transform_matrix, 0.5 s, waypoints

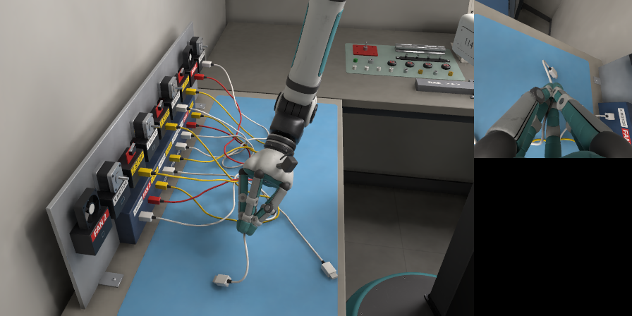R 625 108 89, 48 62 -61, 63 -73 -25, 1, tips 0 -7 149, 8 -2 151, 4 7 151, -5 8 151, -8 -2 151. Camera 723 708 688, -10 -80 -59, -99 14 -1
matrix: 0.603 0.635 0.483 0.625 0.271 -0.732 0.625 0.108 0.750 -0.246 -0.613 0.089; gripper: 0.001; thumb: 0.000 -0.007 0.149; index: 0.008 -0.002 0.151; middle: 0.004 0.007 0.151; ring: -0.005 0.008 0.151; little: -0.008 -0.002 0.151

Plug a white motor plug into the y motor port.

matrix: 0.643 0.528 0.555 0.615 0.199 -0.815 0.545 0.116 0.740 -0.240 -0.629 0.087; gripper: 0.047; thumb: 0.000 0.023 0.128; index: -0.034 0.011 0.119; middle: -0.021 -0.029 0.119; ring: 0.021 -0.029 0.119; little: 0.034 0.011 0.119
